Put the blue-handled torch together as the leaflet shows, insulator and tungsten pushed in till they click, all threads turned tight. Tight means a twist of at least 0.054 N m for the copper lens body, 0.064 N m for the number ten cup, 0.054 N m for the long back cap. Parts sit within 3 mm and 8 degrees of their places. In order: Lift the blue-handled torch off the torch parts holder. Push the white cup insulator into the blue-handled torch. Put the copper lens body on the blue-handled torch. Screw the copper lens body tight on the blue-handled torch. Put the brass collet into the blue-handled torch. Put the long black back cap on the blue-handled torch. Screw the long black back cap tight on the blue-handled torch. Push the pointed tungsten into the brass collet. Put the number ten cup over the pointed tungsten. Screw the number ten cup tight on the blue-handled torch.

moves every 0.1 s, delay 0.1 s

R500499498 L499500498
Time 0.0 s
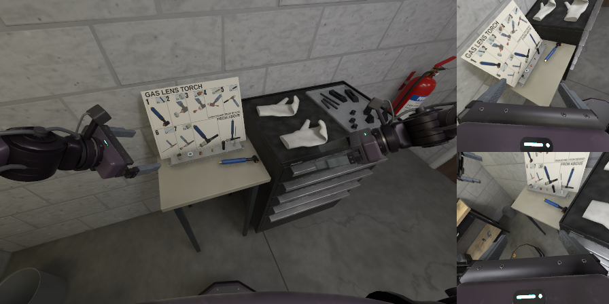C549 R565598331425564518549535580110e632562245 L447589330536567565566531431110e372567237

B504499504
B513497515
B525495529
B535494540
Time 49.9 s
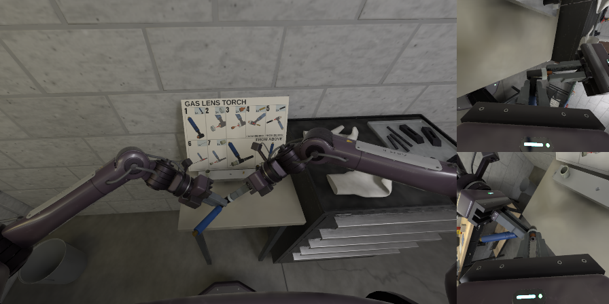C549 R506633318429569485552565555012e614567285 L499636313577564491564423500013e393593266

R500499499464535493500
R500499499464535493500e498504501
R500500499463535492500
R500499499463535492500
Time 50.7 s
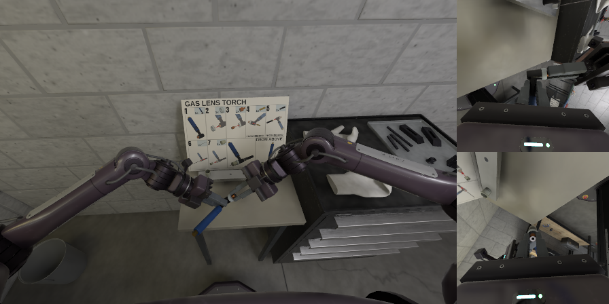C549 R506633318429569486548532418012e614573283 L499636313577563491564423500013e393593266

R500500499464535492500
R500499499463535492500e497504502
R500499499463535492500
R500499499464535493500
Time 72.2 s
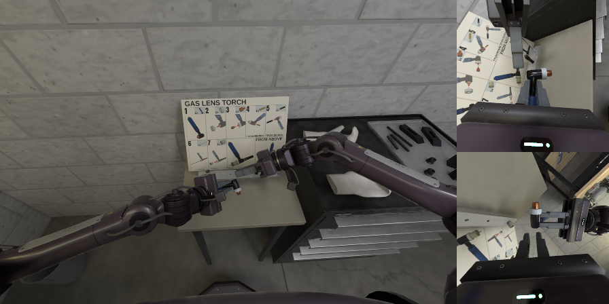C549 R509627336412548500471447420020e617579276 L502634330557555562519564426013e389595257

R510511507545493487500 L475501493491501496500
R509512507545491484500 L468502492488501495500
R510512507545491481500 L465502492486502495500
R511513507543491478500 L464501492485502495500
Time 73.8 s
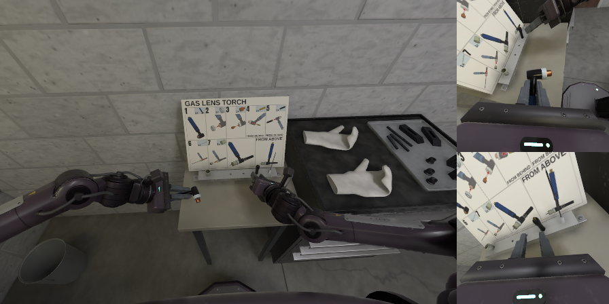C549 R530648349480549585594535502026e616587272 L469636323568566532523521405013e375573245

R504506509507498479500
R502505507504499489500
R501502505
hold
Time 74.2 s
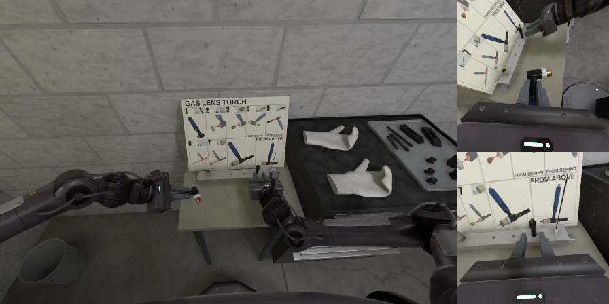C549 R532652352492543590600500509026e609591278 L470636323568566532523521405013e375573245

R500499500
hold
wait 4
L501498499
hold
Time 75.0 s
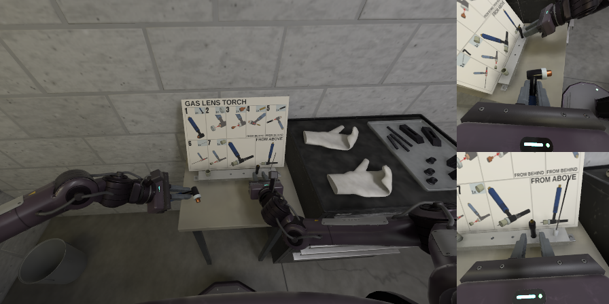C549 R532652353492543590600500509026e608591278 L470636323568566532523522405013e375573245

L501499499
hold
hold
R500501504
R500504508
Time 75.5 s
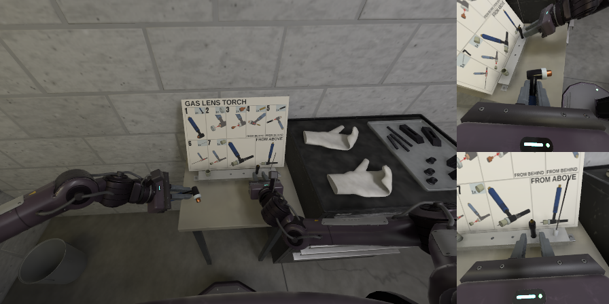C549 R532652353492543590600500509026e608591278 L470636323568566532523522405013e375573245

R499506512500500499500
R499506514
R499504512
R500503506
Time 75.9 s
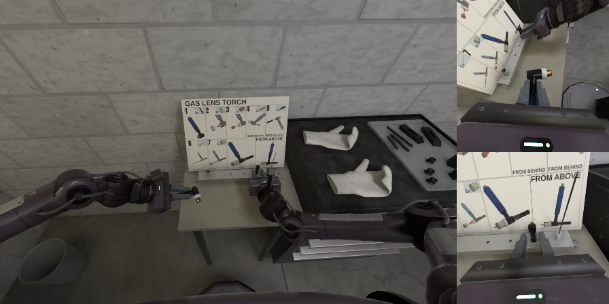C549 R532654359493543590600499509026e606592279 L470636323568566532523522405013e375573245

hold
hold
R501499499501500500474
hold
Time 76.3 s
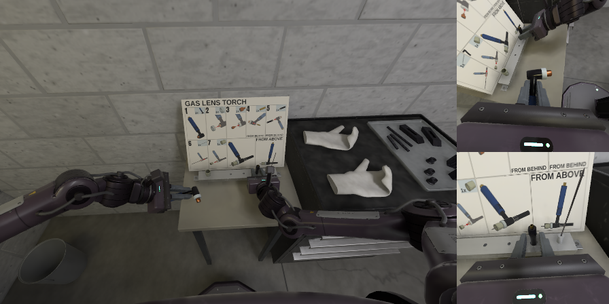C549 R531655360493543590600499509026e606592280 L470636323568566532523522405013e375573245

R500499499500500500500
hold
hold
hold
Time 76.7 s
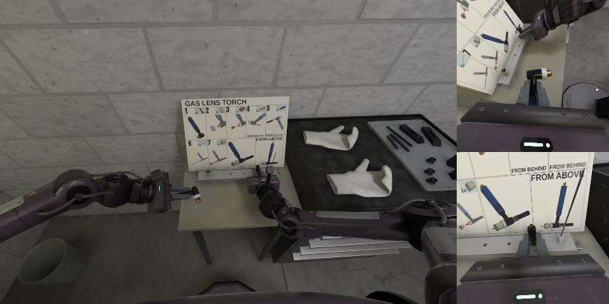C549 R531655361493542590600499509013e606592280 L470636323568566532523522405013e375573245

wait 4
R501500499
hold
hold
R501499499
hold
hold
R500496499
R500492499
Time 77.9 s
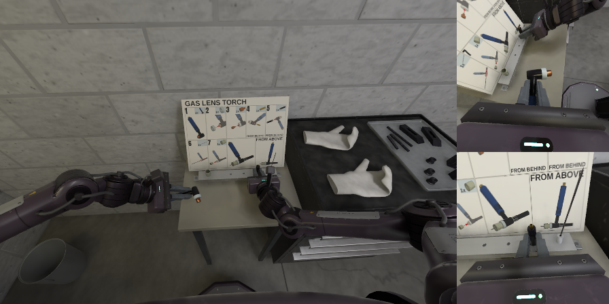C549 R532655361493542590600499509013e606592280 L470636323568566532523522405013e375573245

R500488499500500502500
R498485498499501507500
R494486496496503517500 L501499499
R490489494492505529500 L503499499
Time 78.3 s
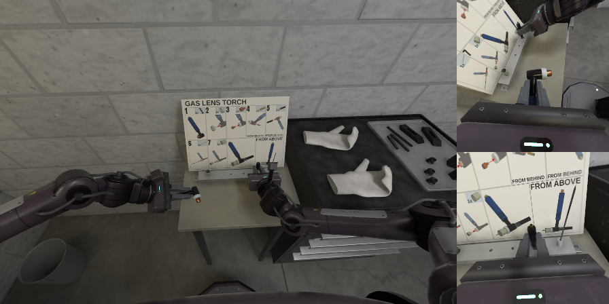C549 R531650360490543590599508507013e608591279 L470636323568566532523522405013e375573245

R487492493489507539500 L508501499
R485493492486509544500 L515503500
R483494492482510546500e509497488 L523506501
R483495492479511546500e506497492 L530507502
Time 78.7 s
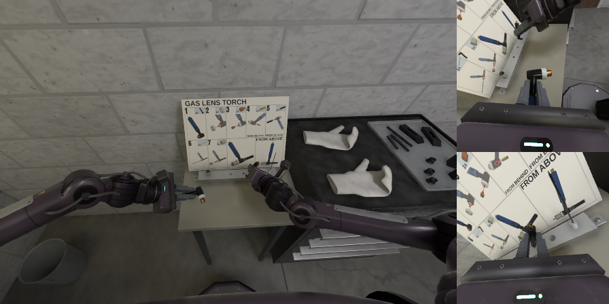C549 R526647358476548585583555493013e613590272 L473637323568566532523522405013e376575247

R483495492477512544500 L533508503501500501500
R483495491475512543500 L534508503
R483494491473512541500 L532507502
R482494491470512539500 L529507501
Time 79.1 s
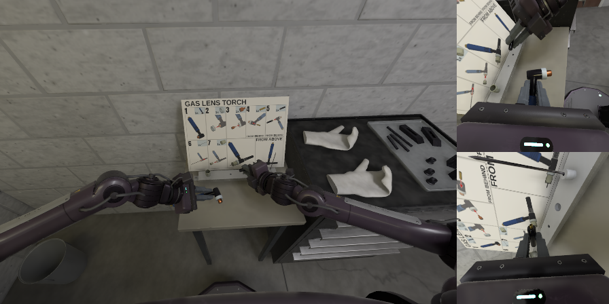C549 R517645354453552572521585452013e615590268 L489641325567567532523522405013e382585255

R482494491468513538500 L521505500
R482495490466513536500 L513503500
R482495490464513533500e494505505 L506500499
R482495490462512531500
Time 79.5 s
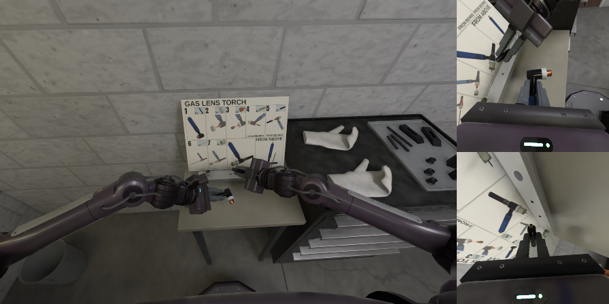C549 R509643351436553556468548418013e614593267 L497643325567567532523522405013e388591260

R482494491460512530500
R482495490458513528500
R482495490457512524500
R482495490457511522500 L500499499
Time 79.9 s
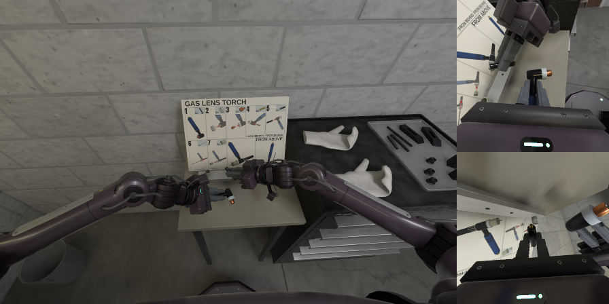C549 R501641347422551537446475420013e610596269 L497643325567567532523522405013e388591260

R484496489459510518500
R487497488464508514500
R493498489476505510500e493504503
R498500490487503505500
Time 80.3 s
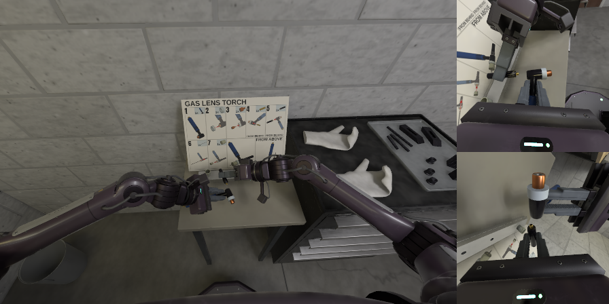C549 R495639342414546520450425457013e604601271 L497643325567567532523522405013e388591260

R501500492494501502500
R501500494
R501500497
hold
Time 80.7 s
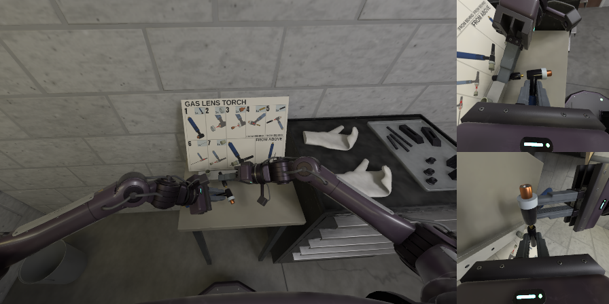C549 R495640340413545518452420464013e604602271 L497643325567567532523522405013e388591260

hold
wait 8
R500499498501501500500
R501499498
R502499497
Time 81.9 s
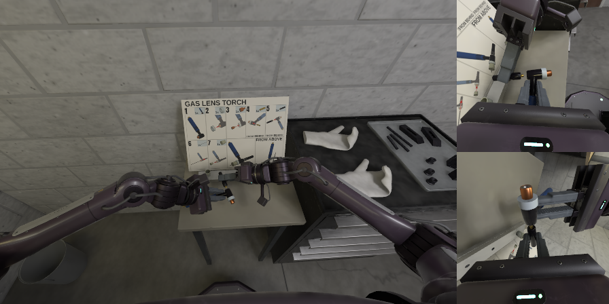C549 R495640340413545518451420464013e605602270 L497643325567567532523522405013e388591260

R502500495
R502500494
R502500494
R502500495
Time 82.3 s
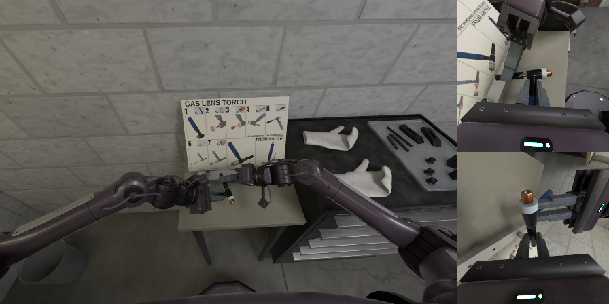C549 R495640338413545519451421464013e606602269 L497643325567567532523522405013e388591260

hold
R501500497
hold
hold
hold
